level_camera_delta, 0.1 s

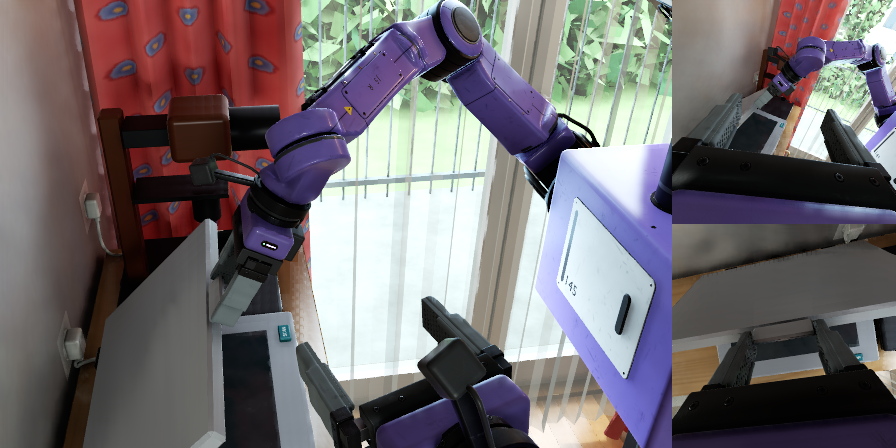R -128 501 648, -48 87 -8, -16 0 99, 70. L 31 345 388, -41 7 91, 90 -9 42, 94. Camera 770, 0 53 85, 100 -1 0

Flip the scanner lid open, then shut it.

R545559506502500489490 L500500500
